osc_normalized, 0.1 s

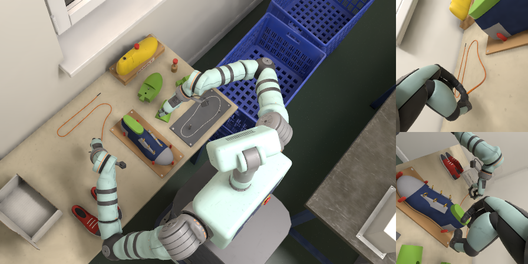R 423 -104 968, 27 2 -96, 14 99 6, 8, tips 14 25 90, 15 54 92, 5 36 62. L 524 182 883, 21 19 -96, -82 57 -7, 0, tips 15 -33 91, 16 -42 92, 5 -38 52. Base. Camera 39 414 2436, 15 -34 -93, -74 -66 12

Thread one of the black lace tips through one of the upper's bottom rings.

[0.000, 0.000, 0.000, 0.000, 0.000, 0.000, 0.80, 0.000, 0.000, 0.000, 0.000, 0.000, 0.000, 0.000, 0.000, 0.000, -0.122, -0.043, 0.033, 0.047, -0.033, -0.156, 1.00, 0.000, 0.000, 0.000, 0.000, 0.000, 0.000, 0.000, 0.000, 0.000, 0.000, 0.000, 0.000]
